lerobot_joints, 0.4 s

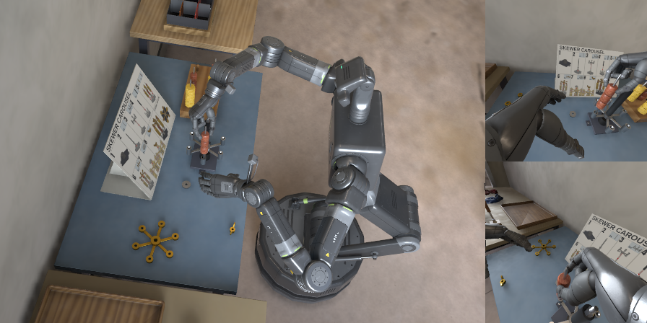R joints 102 21 -74 82 93 -61 40, 559 73 241, -26 42 -87, 85 52 0, 13, tips 16 26 124, 15 65 125, 6 45 62, -10 43 56, -22 41 51. L joints 49 68 -20 125 76 -63 71, 484 220 215, 12 -69 -72, -99 -17 0, 96, tips 15 12 123, 21 -106 124, 4 -106 125, -13 -107 122, -28 -104 102. Torso joints 185. Base. Camera 463 1163 1626, -3 -58 -81, -99 -11 11
{"right_j1.pos": 101.8, "right_j2.pos": 20.7, "right_j3.pos": -74.0, "right_j4.pos": 81.5, "right_j5.pos": 92.9, "right_j6.pos": -61.1, "right_j7.pos": 39.7, "right_grip.pos": 14, "right_thumb_x.pos": 15.8, "right_thumb_y.pos": 26.3, "right_thumb_z.pos": 123.8, "right_index_x.pos": 15.0, "right_index_y.pos": 64.5, "right_index_z.pos": 125.3, "right_middle_x.pos": 6.3, "right_middle_y.pos": 44.8, "right_middle_z.pos": 62.3, "right_ring_x.pos": -10.0, "right_ring_y.pos": 42.9, "right_ring_z.pos": 55.7, "right_little_x.pos": -21.9, "right_little_y.pos": 41.5, "right_little_z.pos": 50.7, "left_j1.pos": 49.0, "left_j2.pos": 68.2, "left_j3.pos": -20.2, "left_j4.pos": 125.2, "left_j5.pos": 76.1, "left_j6.pos": -63.2, "left_j7.pos": 71.2, "left_grip.pos": 100, "left_thumb_x.pos": 15.0, "left_thumb_y.pos": 12.0, "left_thumb_z.pos": 123.1, "left_index_x.pos": 21.1, "left_index_y.pos": -105.7, "left_index_z.pos": 124.2, "left_middle_x.pos": 4.0, "left_middle_y.pos": -106.2, "left_middle_z.pos": 125.3, "left_ring_x.pos": -12.6, "left_ring_y.pos": -106.9, "left_ring_z.pos": 121.5, "left_little_x.pos": -28.1, "left_little_y.pos": -104.4, "left_little_z.pos": 102.2, "t1.pos": 184.9, "forward.pos": 0.0, "left.pos": 0.0, "turn_left.pos": 0.0}

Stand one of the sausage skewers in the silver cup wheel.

{"right_j1.pos": 100.3, "right_j2.pos": 21.5, "right_j3.pos": -75.9, "right_j4.pos": 82.9, "right_j5.pos": 92.0, "right_j6.pos": -58.4, "right_j7.pos": 39.9, "right_grip.pos": 0, "right_thumb_x.pos": 17.0, "right_thumb_y.pos": 37.3, "right_thumb_z.pos": 121.0, "right_index_x.pos": 16.3, "right_index_y.pos": 53.9, "right_index_z.pos": 122.3, "right_middle_x.pos": 6.3, "right_middle_y.pos": 44.8, "right_middle_z.pos": 62.2, "right_ring_x.pos": -10.1, "right_ring_y.pos": 43.1, "right_ring_z.pos": 55.6, "right_little_x.pos": -21.5, "right_little_y.pos": 41.5, "right_little_z.pos": 50.7, "left_j1.pos": 49.1, "left_j2.pos": 68.2, "left_j3.pos": -20.1, "left_j4.pos": 125.3, "left_j5.pos": 76.2, "left_j6.pos": -63.3, "left_j7.pos": 71.3, "left_grip.pos": 100, "left_thumb_x.pos": 15.0, "left_thumb_y.pos": 11.9, "left_thumb_z.pos": 123.1, "left_index_x.pos": 21.1, "left_index_y.pos": -105.6, "left_index_z.pos": 124.2, "left_middle_x.pos": 4.0, "left_middle_y.pos": -106.2, "left_middle_z.pos": 125.3, "left_ring_x.pos": -12.6, "left_ring_y.pos": -106.9, "left_ring_z.pos": 121.5, "left_little_x.pos": -28.2, "left_little_y.pos": -104.4, "left_little_z.pos": 102.2, "t1.pos": 184.3, "forward.pos": 0.1, "left.pos": 0.0, "turn_left.pos": 0.0}
